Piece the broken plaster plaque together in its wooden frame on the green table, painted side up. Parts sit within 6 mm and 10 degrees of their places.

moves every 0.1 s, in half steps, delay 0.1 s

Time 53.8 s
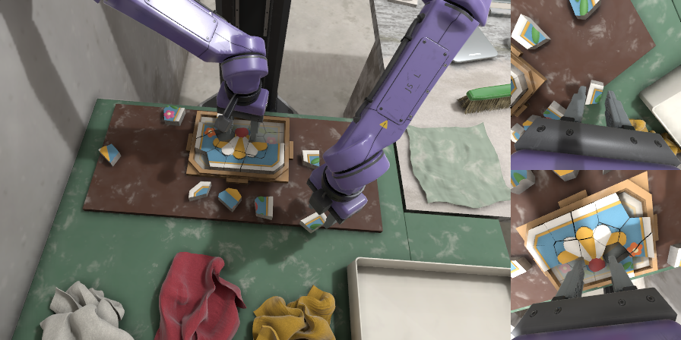C561 R502664364500600500402500522045e434564380 L544662314500600500556500417037e579560374

R500500500
R500498500
R500492500
R498484499498502499500
R497482485498510499500
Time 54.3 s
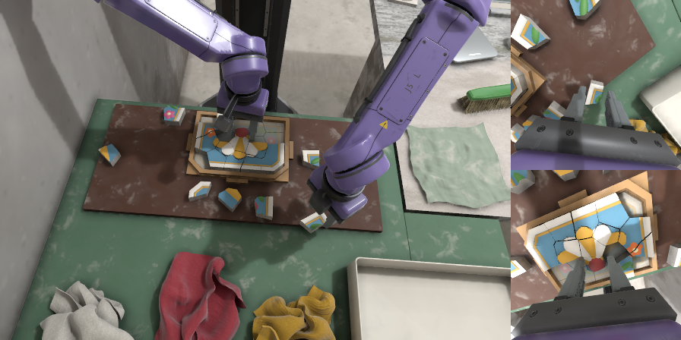C561 R502664364500600501402500522042e434563380 L544662314500600500556500417037e579560374

R494488467500520500500
R491494436500538500500e504508498
R486500403500554500511e511518496
R482502374500572500500e521526494
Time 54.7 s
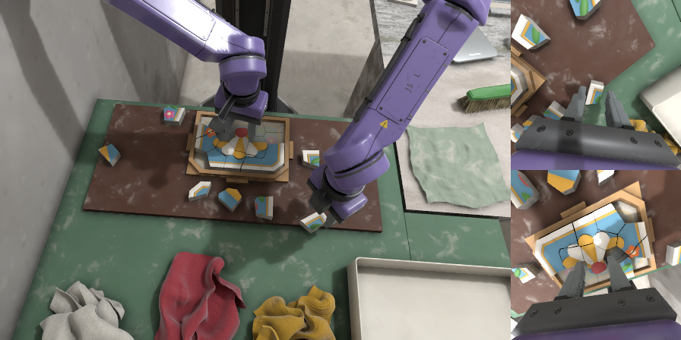C561 R501661357500600500406500535042e434563380 L544662314500600500556500417037e580560374

R479504356500582500500e535532492
R479502359500582500500e543538491
R480504375499572502500
R486502406499554502500
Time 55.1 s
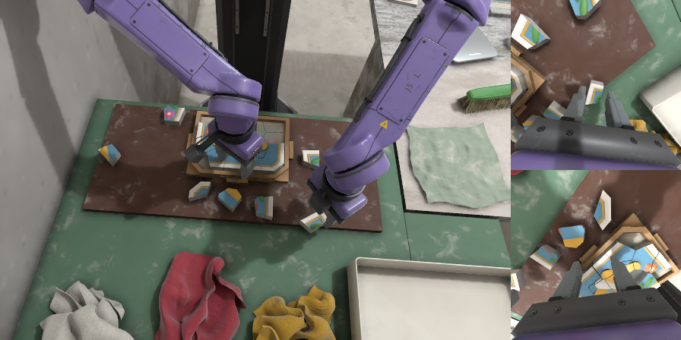C561 R499662337500600501427500568053e438567379 L544662314500600500556500417037e580560374

R489502437497536500500
R494500467498520499500
hold
hold
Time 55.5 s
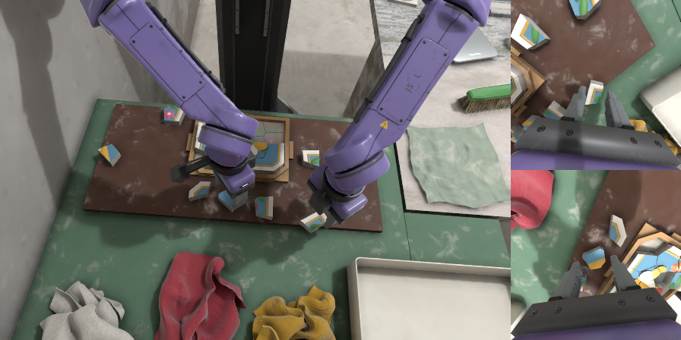C561 R497662325500600501446500584053e444572379 L544662314500600500556500417037e579560374

hold
hold
R501512498
R501526498
R500534500
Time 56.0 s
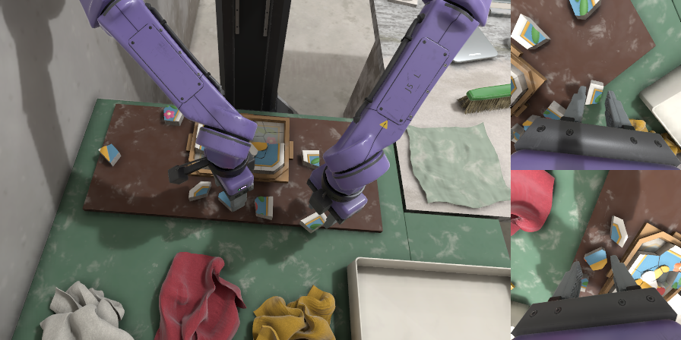C561 R497663324500600500447500585053e444572379 L544662314500600500556500417037e579560374

R500532500499500502500
R500524500
R500514500
hold
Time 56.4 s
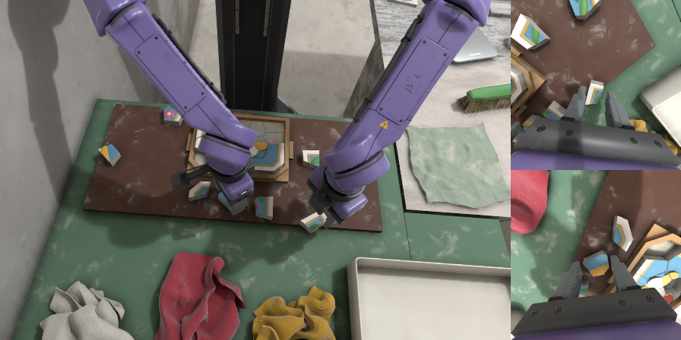C561 R497668324500600500447500585053e446576379 L544662314500600500556500417037e579560374

R500502500500500500481
hold
hold
hold
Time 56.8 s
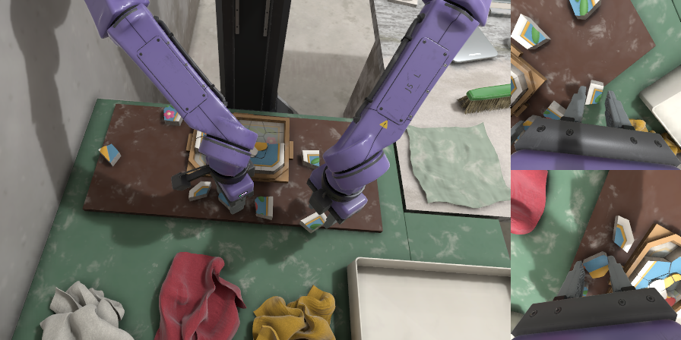C561 R497669324500600500447500585043e446576379 L544662314500600500556500417037e579560374

R502498501
R502480501
R500460503500502500500
R497448510500514500500
R498448522500530500500
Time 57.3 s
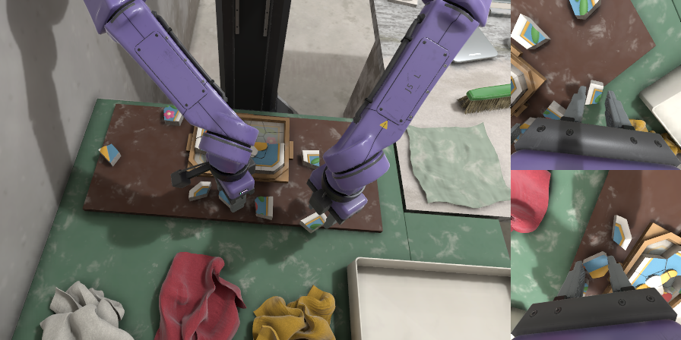C561 R497665324500600500448500585043e446574379 L544662314500600500556500417037e579560374

R495460540500558500500e472448503
R494474557500586500500
R490488575501614498500
R490494588501632498500
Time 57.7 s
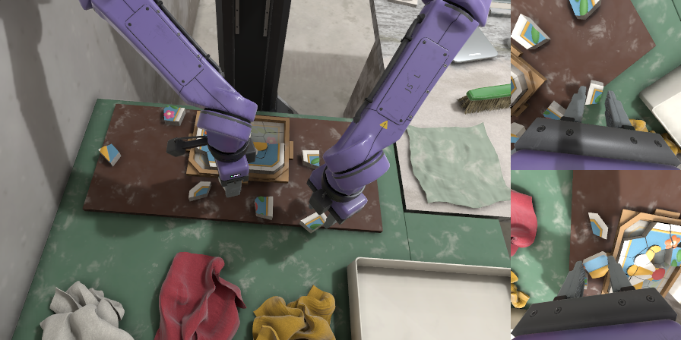C561 R496659331500600499480501598043e441565379 L544662314500600500556500417037e580560374

R490498595503644500500e508412519
R490500598503648500500e521414522
R489500599503650500500e534412528
R488500596502648501500e546414532
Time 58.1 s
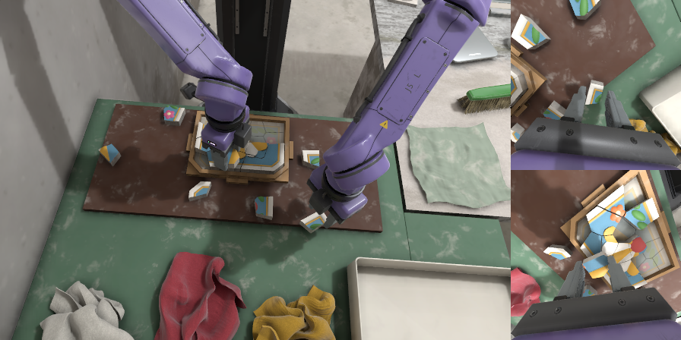C561 R495659346500600500556500583043e442551382 L544662314500600500556500417037e580560374

R489500589502638501500
R489500576502620501500
R493500556500588500500
R494500536500558500500
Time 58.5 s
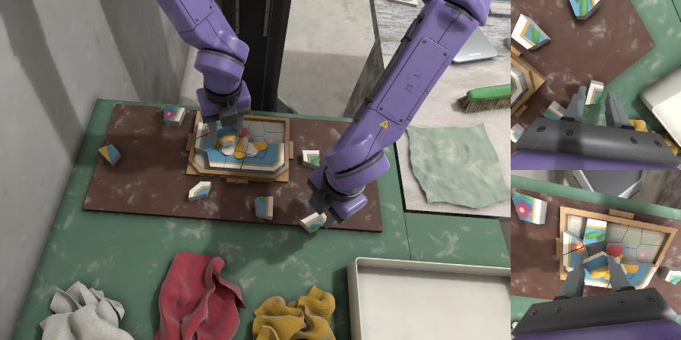C561 R493659360500600500597500522043e450538388 L544662314500600500556500417037e579560374

R496500520500532500500
R498500509
hold
hold
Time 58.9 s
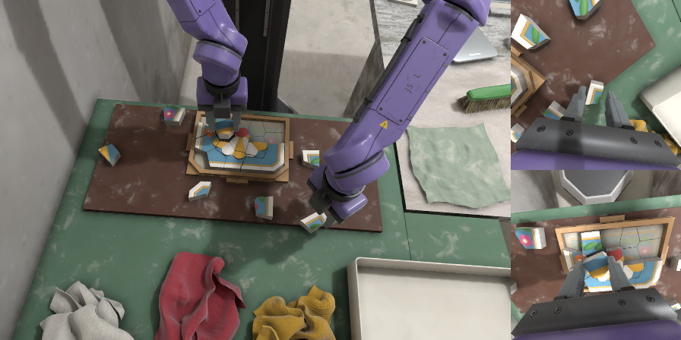C561 R492659363500600500600500503043e454534390 L544662314500600500556500417037e579560374

hold
R500502500 L500502500
R500506500 L500506500
R500508500 L500512500
R500510500 L499514502
R500510500 L499514502
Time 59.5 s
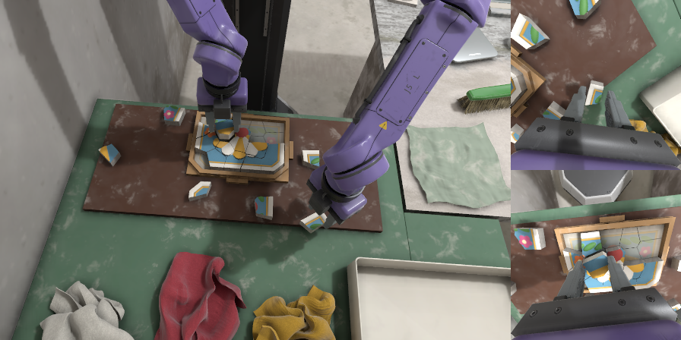C561 R492659363500600500600500503043e455534390 L544663314500600500556500417037e579561373

R500512500 L499514502
R500512500 L500514500
R500512500 L500516500
R500510500 L500516500
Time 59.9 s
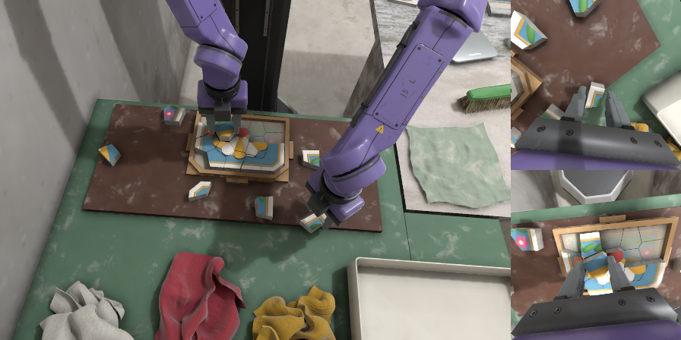C561 R493661363500600500600500503043e456536390 L544666314500600500556500417037e579562373

R500508500 L500514500
R500506500 L500514500
R500506500 L500512500
R500506500 L500510500
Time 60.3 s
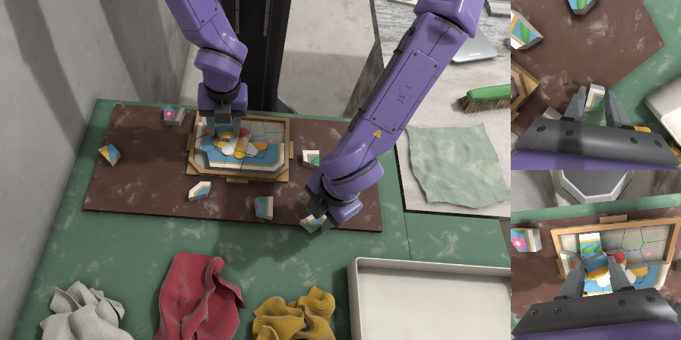C561 R492663363500600500600500503043e456537389 L544668314500600500556500417037e578564373

L500506500
hold
hold
hold
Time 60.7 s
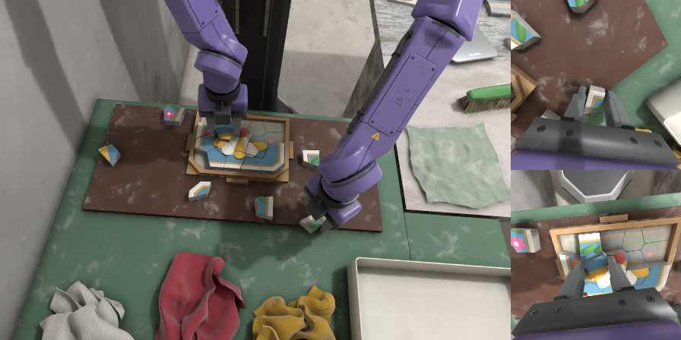C561 R492664363500600500600500503043e457537389 L544670314500600500556500417037e578565373

R499500502500500500510 L499500502500500500481
R500500500500500500506 L500496500
R500492500 L500478500
R498484499 L500456503500502500500
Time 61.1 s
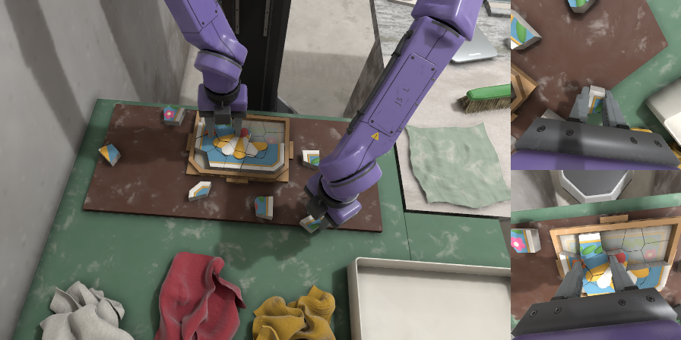C561 R492664363500600500600500503049e457537389 L544669314500600500556500417027e578565373

R495484491500506500500 L495444519500506500500
R492488478500516500500 L488444540500512500500
R486494457500530500500e479512491 L476458573500520500500e523438519
R479498437500542500488e477522487 L466472604500530500500e522434521
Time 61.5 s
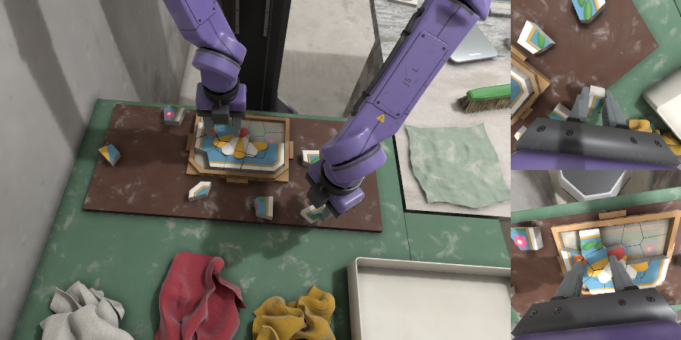C561 R492661361500600500600500498049e455536389 L543661318500600500552500415027e580558374

R472502418500554500500 L455486637501540498500e512434523
R466504405500564500500 L448494659501546498500e499434523
R463504397500570500500 L443498673501550498500e485438521
R464502396498570499500 L444500676502550501500
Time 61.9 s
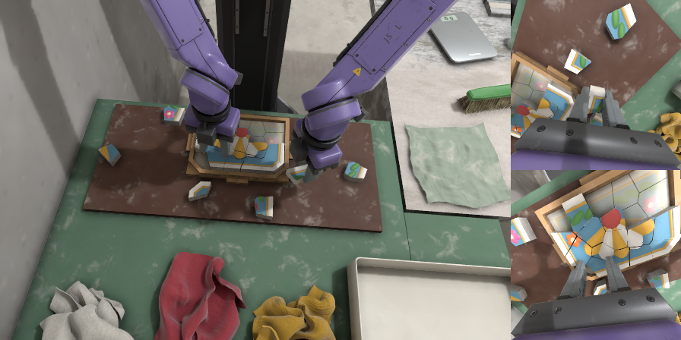C561 R487662346500600501593500463037e452542386 L534658343500600499530499404027e581544379

R466502402498564499500 L451500664502548501500
R473502416498556499500 L457500644503542500500
R478502438500542500500 L469500607503530500500
R487502459500528500500 L477502572503520500500e475486505
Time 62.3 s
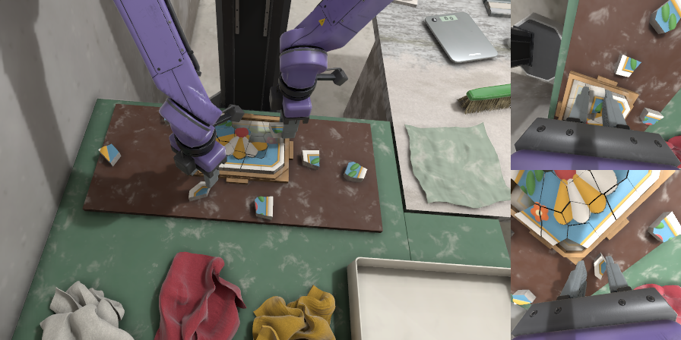C561 R482662332500600500577500437037e451548383 L527658365500600499507499400027e576538381

R492500478 L488502540
L495502519500506500500
L499500504
hold
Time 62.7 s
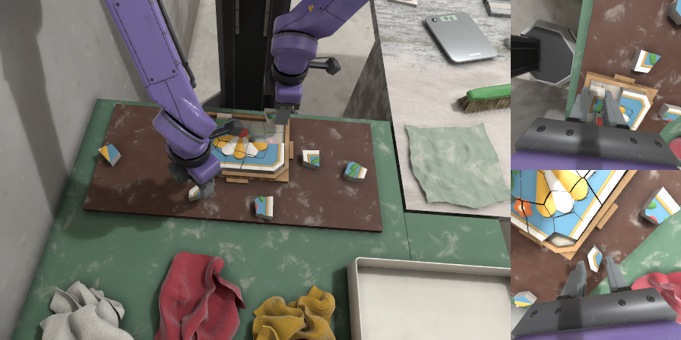C561 R481662328500600501571500430037e451551382 L524659372500600500501500400027e573536382

hold
hold
R500514500 L500516500
R500526500499502502500 L500532500
R500534500 L500542503
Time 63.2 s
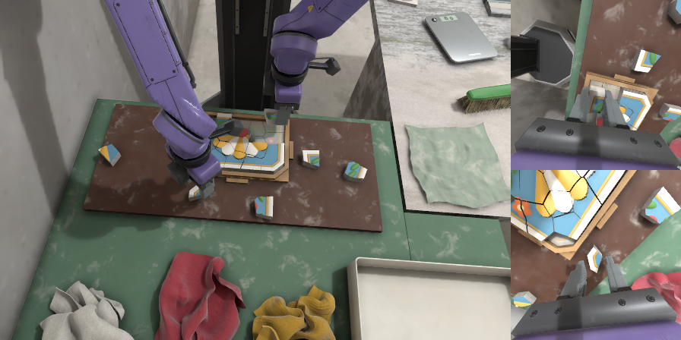C561 R481663328500600500571500430037e451551382 L524660371500600500501500400027e572536382

R500532500 L500540500
R500524500 L502530501
R500514500 L502520501
hold
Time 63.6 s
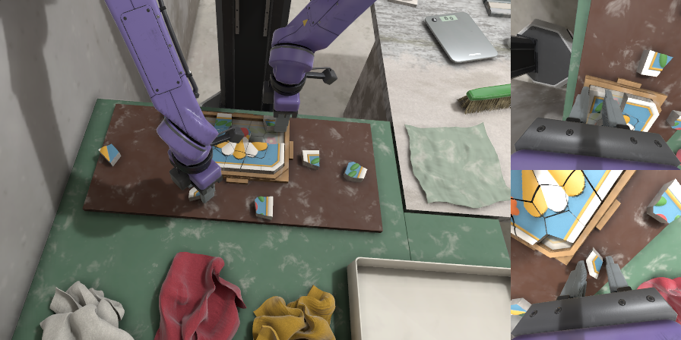C561 R481668328500600500571500429037e453554382 L525666372500600500501500400027e569540379

R500502500500500500481 L502502501500500500510
L502500501500500500506
hold
L500500500
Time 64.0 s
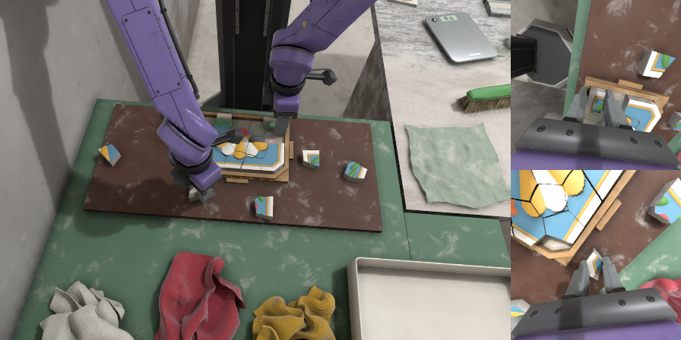C561 R481669328500600500571500429027e453555381 L525667372500600500501500400033e568540379

R500498500 L500498500
R500480500 L500488500
R500460503498498499500 L500476500
R499448507500486500500 L505470494500502500500e531488507
R500448513500472500500 L512472489500506500500e539492506
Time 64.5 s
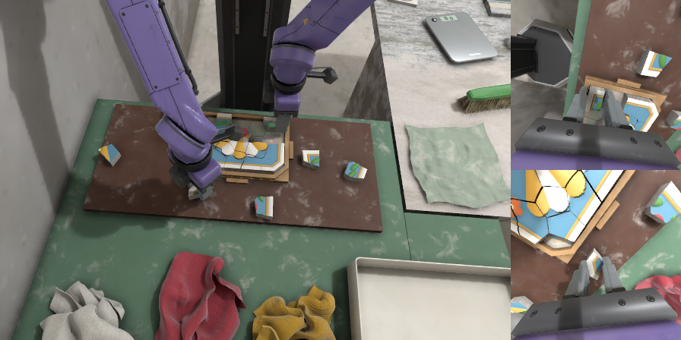C561 R481665328500600500571500430027e452553382 L525665372500600500501500400033e569539380

R501462524500446500500 L523482475500512500500e547502502
R501476534501422498500 L534490461500520500516
R499488546500396500500e454480506 L543496447500524500500
R499494551502380501500 L550500442500528500500
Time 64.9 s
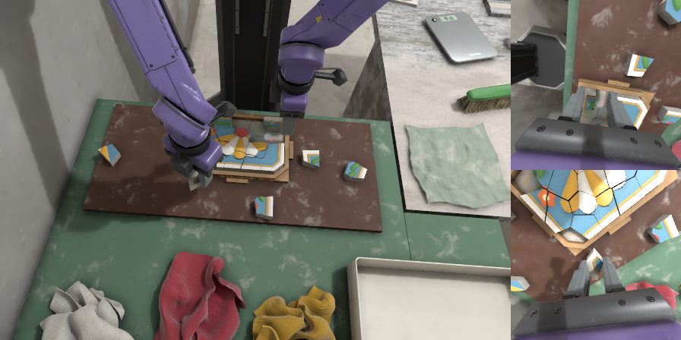C561 R481659333500600500593500463027e447546384 L530661366500600500491500400049e578539380

R500498557502372501500 L555504436500530500500
R502500558502370501500 L556504438500532500500
R501500552500378500500e451500504 L552504439500528500500
R502500545500394500500 L545504449500524500500
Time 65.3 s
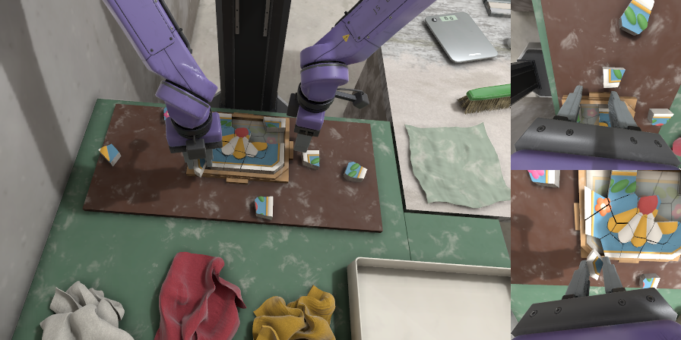C561 R481659341500600500597500525027e441544385 L538662357500600500476500403049e586543381

R501500534501422498500 L532502461500518500500
R499500523501448498500 L520502475500512500500
R500500513500472500500 L511500486
hold
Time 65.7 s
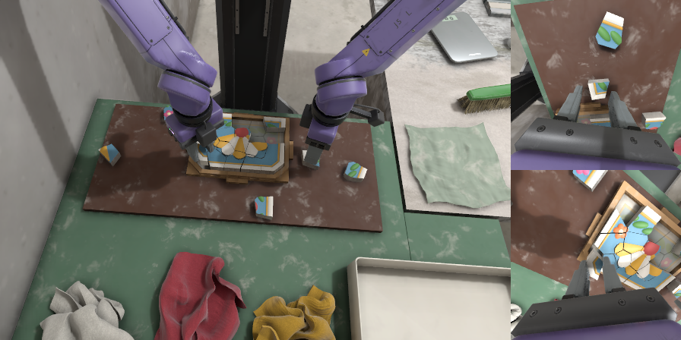C561 R481659347500600500577500564027e435545385 L543662351500600500466500406049e592546381

L501498498498502499500
hold
hold
L500500500500500500500
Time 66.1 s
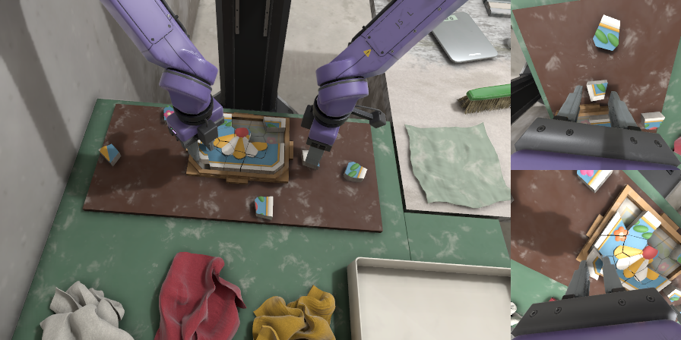C561 R481659347500600500574500567027e435544385 L543662351500600500465500406049e592546381

R500506500 L500508500
R500518500 L500520500
R500528500 L500530500
R500528500 L500532500
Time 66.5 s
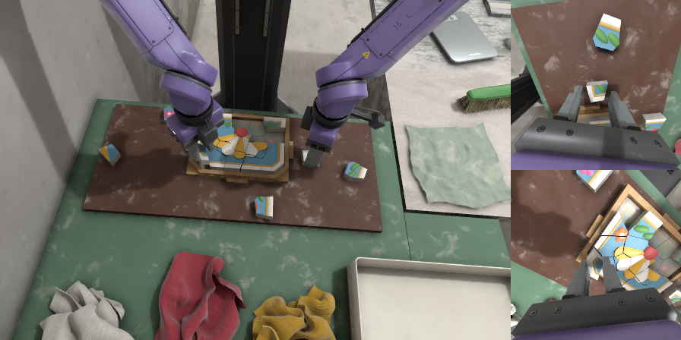C561 R481660347500600500575500567027e435545385 L543664351500600500466500406049e592547381

R500520500 L502528501
R500514503 L500518500e504516495
L502510501e503512497
L500504500
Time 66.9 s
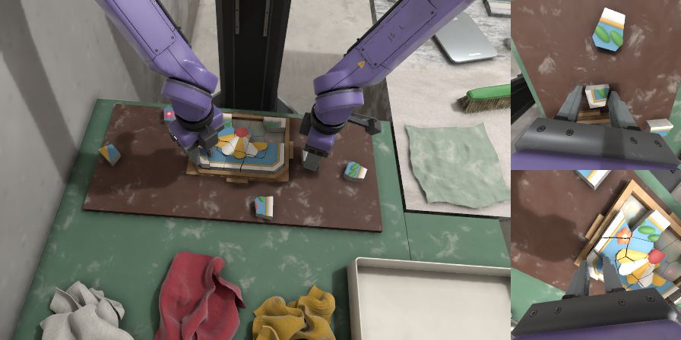C561 R481664347500600500575500567027e436547384 L543668351500600500465500406049e591550379

R500500500500500500510 L500502500500500500481
R500500500500500500506
hold
hold
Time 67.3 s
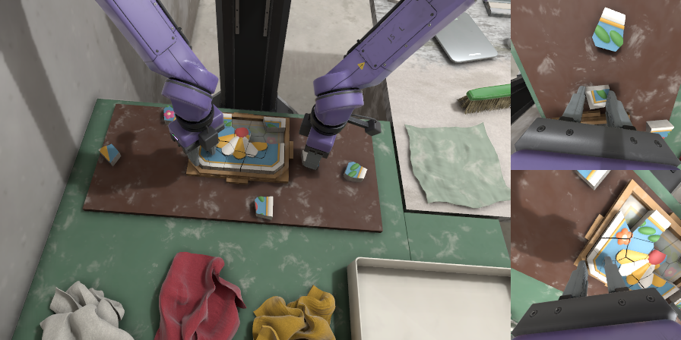C561 R481664347500600500575500567033e436548384 L543669351500600500466500406039e591551379

R500496500 L499488502
R500486500 L499470502
R492480501500506500500 L492454504
R480478502500520500500 L477446509
R463482504500534500500 L458454517500502500500
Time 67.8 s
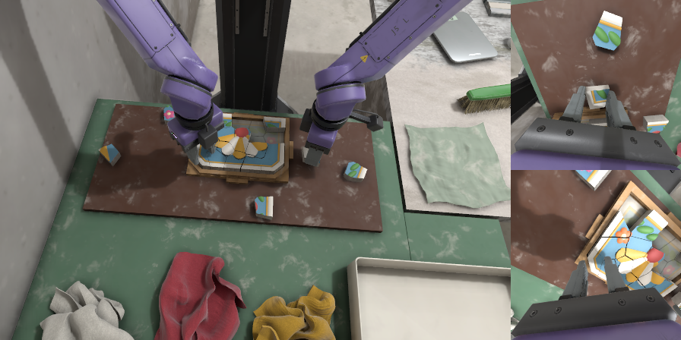C561 R480662347500600500577500564033e436546385 L542663351500600500466500406039e592547381

R451484504500548500500e475476515 L441468524
R449488502501548498521e475478515 L441482524500504500500
R458490501501540498500e480484512 L452492520
R475494503500526500500e489488507 L470496512
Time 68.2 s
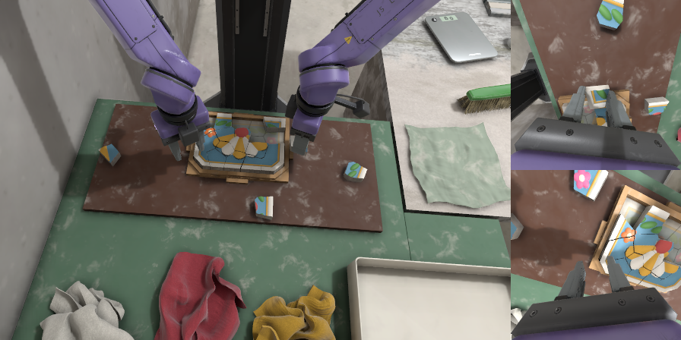C561 R473660348500600500589500545053e433542386 L534659354500600500464500407039e587544380

Re495494503
hold
hold
hold
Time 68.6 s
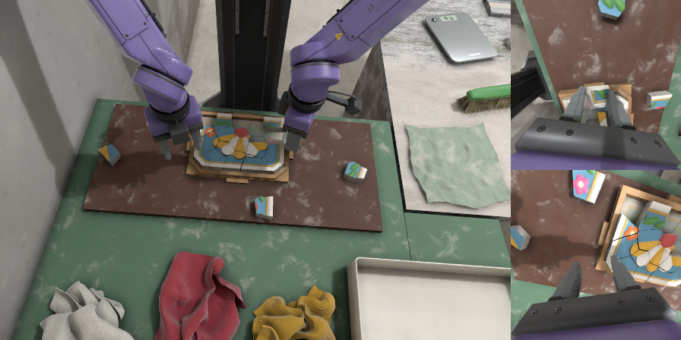C561 R471659348500600500593500537054e431541387 L532659355500600500464500407039e584543380

hold
R500500500
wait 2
R496502502503504500500
R482506506506518499500e502496501
R457512514508544499500e505490504
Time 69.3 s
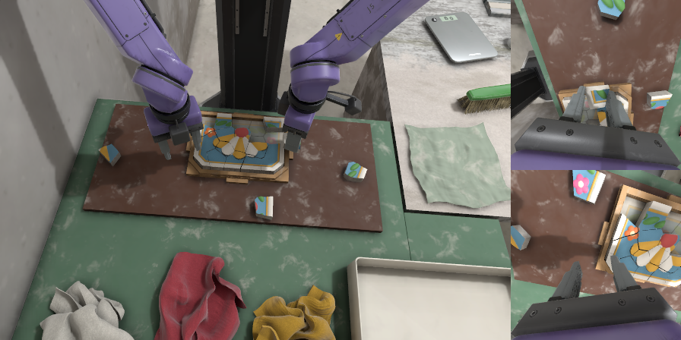C561 R471659348500600500593500537054e431541387 L531659355500600500464500407039e584543380

R425518522512576502500e506480508
R396518523512608502500e507476511
R370512517509632505500e507472514
R356504506502644507500e507470516
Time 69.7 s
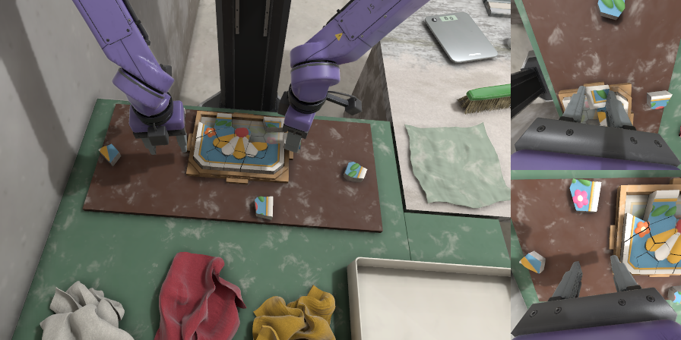C561 R458662351501600506600499493054e432538389 L532659355500600500464500407039e584543380

R354492495494640508500e507470516
R368486490489622507500e507472516
R398484489489592507500e507480511
R437488492493556505500
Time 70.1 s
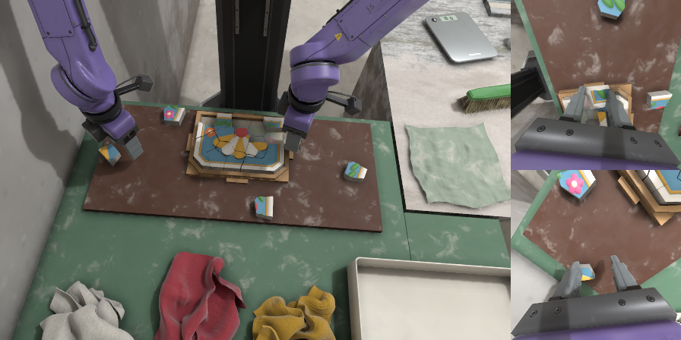C561 R436661350502600503567501426054e433533391 L531659355500600500464500407039e584543380

hold
hold
hold
hold
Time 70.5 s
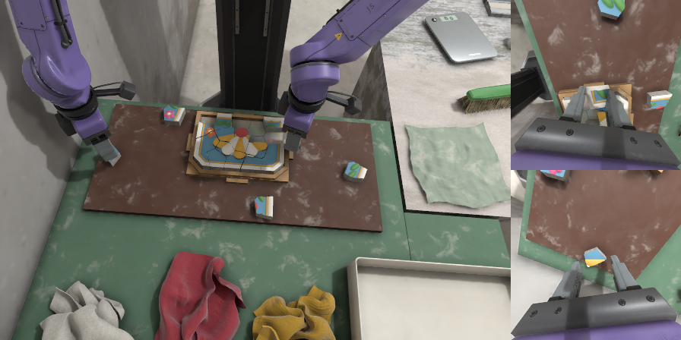C561 R430660349500600500554500416054e433533392 L531659355500600500464500407039e584543380

L485500506
L469500513500502500500e479504494
L438500525e456504490
L414500536500504500500
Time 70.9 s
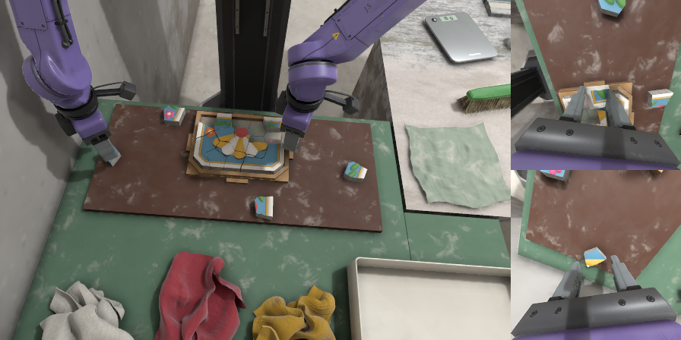C561 R430660349500600500554500416054e433533392 L530659356500600500464500407039e583543379

L387500547500506500500
L369498553500508500500
L358498557e386512497
L357498558502506501500e388520501
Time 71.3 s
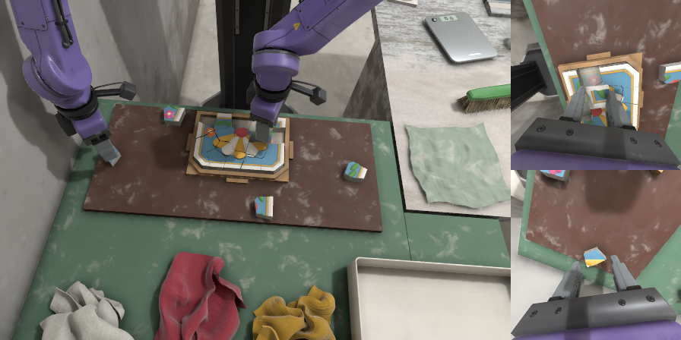C561 R430660349500600500554500416054e433533392 L513659362501600500461500408039e570544378

L366500556500506503500e400522506
L384500547500506503500
L414500536
L444498524
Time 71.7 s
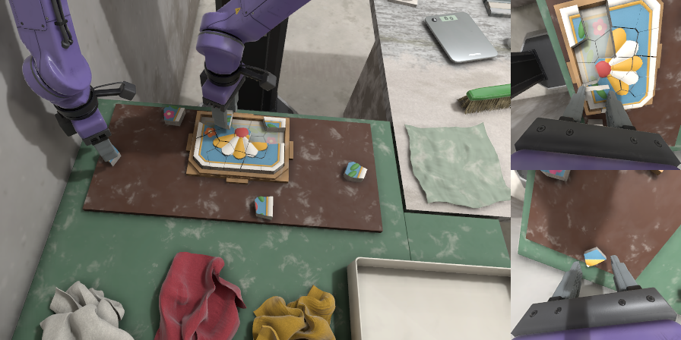C561 R430660349500600500554500416054e433533392 L491659371500600500458500409039e552547378

L471500513500502500500
L488500505
hold
hold
